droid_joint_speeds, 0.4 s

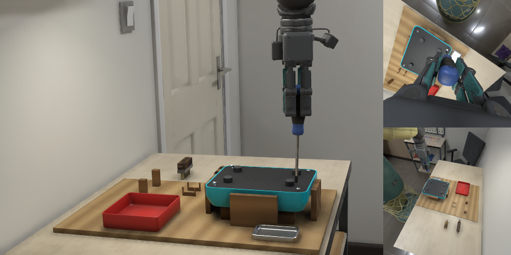R joints 145 15 66 113 -41 -70 65, 507 115 1118, 0 0 -100, -20 98 0, 31. Torso joints 528. Base. Camera 394 1362 1339, 25 -95 -20, -97 -25 -4

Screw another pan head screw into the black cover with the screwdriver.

[-0.34, 0.12, 0.36, 0.00, -0.31, -0.26, -1.71, 1.00, 0.003, 0.000, 0.000, 0.000]
